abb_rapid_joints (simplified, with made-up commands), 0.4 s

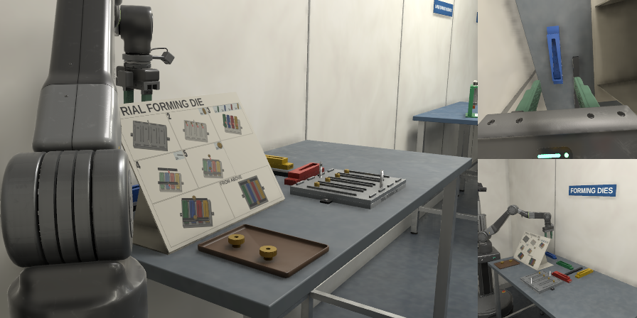R joints -56 56 35 3 87 52, 500 549 209, -1 7 -100, 6 -100 -7, 54. Torso joints 483. Base. Camera -165 -471 358, 69 69 -21, 71 -70 0
MoveAbsJ [-55.7,55.6,34.5,2.7,86.7,52.0], v10, fine, tool0;
g_MoveTo 54.4;
Set_torso [482.9];
Set_base [0.0,0.0,0.0];

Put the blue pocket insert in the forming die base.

MoveAbsJ [-56.8,61.5,39.3,2.6,75.5,52.7], v300, fine, tool0;
Set_base [0.1,-0.1,0.0];
